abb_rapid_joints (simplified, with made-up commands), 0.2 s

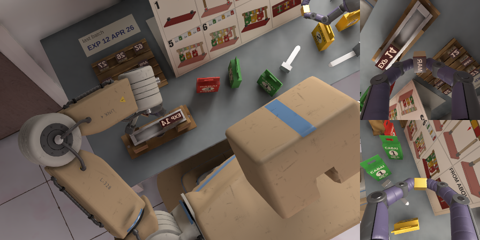R joints 29 78 -8 119 -70 26 153, 357 -301 187, 26 70 -67, 94 -35 0, 14, tips 0 -15 145, 0 15 146. L joints 125 21 -115 122 -64 18 52, 328 173 133, 1 0 -100, 73 68 1, 14, tips 0 15 145, 0 -15 146. Torso joints 419. Base. Camera 64 221 1377, 16 -9 -98, -46 -89 0
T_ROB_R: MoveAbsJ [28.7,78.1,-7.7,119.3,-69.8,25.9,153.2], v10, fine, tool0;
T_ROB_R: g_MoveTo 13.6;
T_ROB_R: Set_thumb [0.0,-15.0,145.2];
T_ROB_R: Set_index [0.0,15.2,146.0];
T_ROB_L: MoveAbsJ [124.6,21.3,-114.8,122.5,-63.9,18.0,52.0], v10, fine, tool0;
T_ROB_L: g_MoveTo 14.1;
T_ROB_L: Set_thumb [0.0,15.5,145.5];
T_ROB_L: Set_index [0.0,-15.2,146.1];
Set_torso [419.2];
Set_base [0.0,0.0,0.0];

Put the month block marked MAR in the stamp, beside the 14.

T_ROB_R: MoveAbsJ [28.9,78.1,-7.7,119.4,-70.0,26.0,153.3], v10, fine, tool0;
T_ROB_R: g_MoveTo 0.4;
T_ROB_R: Set_thumb [0.0,5.0,136.1];
T_ROB_R: Set_index [0.0,-14.0,130.4];
T_ROB_L: MoveAbsJ [125.5,21.7,-114.8,127.3,-62.7,17.2,36.2], v100, fine, tool0;
T_ROB_L: g_MoveTo 0.5;
T_ROB_L: Set_thumb [0.0,-0.1,138.7];
T_ROB_L: Set_index [0.0,7.7,135.2];
